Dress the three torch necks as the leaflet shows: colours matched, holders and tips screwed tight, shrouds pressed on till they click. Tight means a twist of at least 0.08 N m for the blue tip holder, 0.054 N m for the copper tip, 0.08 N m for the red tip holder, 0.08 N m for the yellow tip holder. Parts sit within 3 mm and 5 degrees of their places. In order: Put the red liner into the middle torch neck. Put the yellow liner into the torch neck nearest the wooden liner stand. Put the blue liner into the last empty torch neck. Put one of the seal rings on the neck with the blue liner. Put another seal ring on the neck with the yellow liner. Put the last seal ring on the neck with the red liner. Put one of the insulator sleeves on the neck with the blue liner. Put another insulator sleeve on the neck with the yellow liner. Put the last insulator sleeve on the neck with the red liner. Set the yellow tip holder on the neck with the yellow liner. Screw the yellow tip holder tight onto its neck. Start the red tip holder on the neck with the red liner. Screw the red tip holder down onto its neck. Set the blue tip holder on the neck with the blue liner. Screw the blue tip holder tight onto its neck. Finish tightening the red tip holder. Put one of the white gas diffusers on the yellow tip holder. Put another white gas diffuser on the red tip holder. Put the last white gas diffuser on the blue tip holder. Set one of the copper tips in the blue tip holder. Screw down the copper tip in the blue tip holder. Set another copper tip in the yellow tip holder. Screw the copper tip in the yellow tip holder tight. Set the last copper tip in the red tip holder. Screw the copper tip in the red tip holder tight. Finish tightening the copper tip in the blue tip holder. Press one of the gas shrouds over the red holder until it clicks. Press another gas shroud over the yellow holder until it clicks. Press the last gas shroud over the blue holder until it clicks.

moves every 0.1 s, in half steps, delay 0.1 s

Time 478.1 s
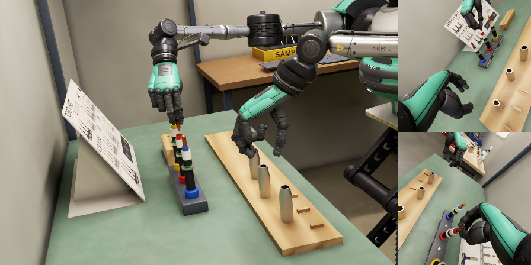C519 R474586527500600501497501400000t515538624i524554625m506553625r490542558l478541553e540549597 L520586462500600500595500470034t515478624i524429625m506429625r490460566l479461559e623546431

hold
R499506502499500504500
R501512503496500505500
R500512504
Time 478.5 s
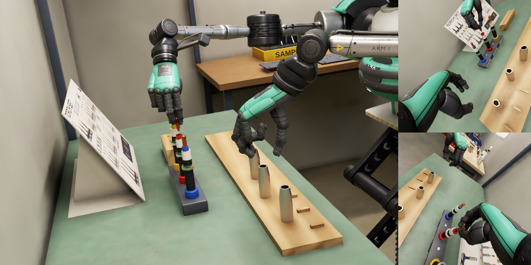C519 R474586527499600500497500400000t515539624i524555625m506553625r490542558l478541553e539549598 L520586462500600500595500470034t515478624i524429625m506429625r490460566l479461559e623546431

R501508503
R503504499499500502500
R504502500
R503500503
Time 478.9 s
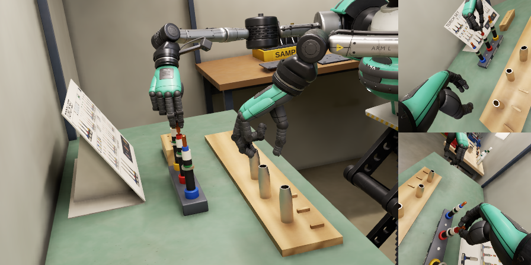C519 R474588527497600499497499400000t515539624i524555625m506553625r490542558l478541553e539551602 L520586462500600500595500470034t515478624i524429625m506429625r490460566l479461559e623546431

R500500504
R497500503
R496500500
R497500497
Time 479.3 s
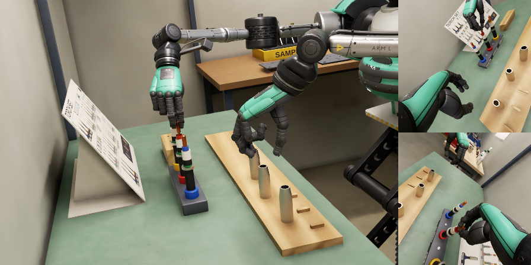C519 R474588528497600499497499400001t515539624i524555625m506553625r490542558l478541553e539551603 L520586462500600500595500470034t515478624i524429625m506429625r490460566l479461559e623546431

R498500495t500505499m500498499
R501500496t500504499i499497499m500499499r500500501
R503500497l501499501
R504502501
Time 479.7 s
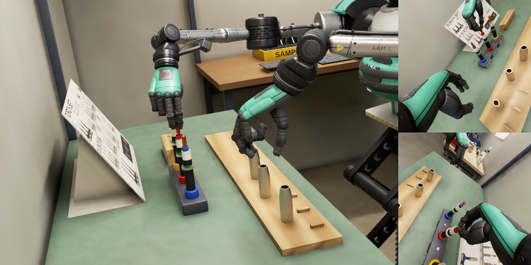C519 R474589527497600499497499400001t515538624i524555625m506554625r490542558l478541553e539551601 L520586462500600500595500470034t515478624i524429625m506429625r490460566l479461559e623546431

R500504504r500500501
hold
hold
hold
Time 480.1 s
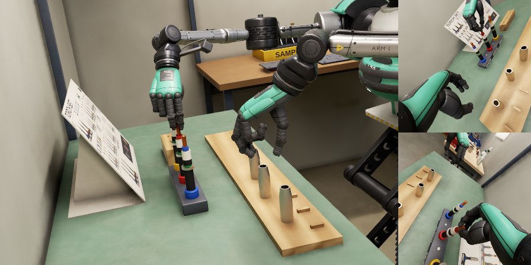C519 R474589527497600499497499400001t515539624i524555626m506554625r490541560l479540554e539552602 L520586462500600500595500470034t515478624i524429625m506429625r490460566l479461559e623546431

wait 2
R500500500501536498500t501508497i499495498m500496498
R500500500499572497500t501510497r500501498l500501499e497482576
R502500501496590499500i498495498l500501498
R502500501496592499500t502511497i498494498m500497499r500501497
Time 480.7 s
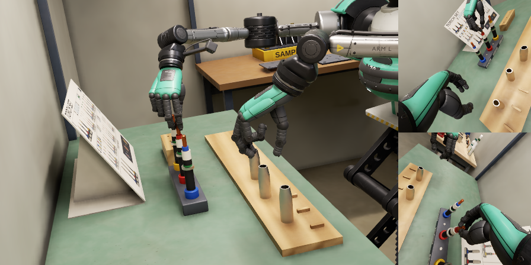C519 R474589527497600500472499404000t515539624i524555625m506553624r490542559l479540554e538550610 L520586462500600500595500470034t515478624i524429625m506429625r490460566l479461559e623546431

R501500498499594497500t502512496i498492497m500496498l500501498
R501500496499596497500i498491497e509448486
R500500496499600497500t502512496
R499500497499602497500t502513495r499501499
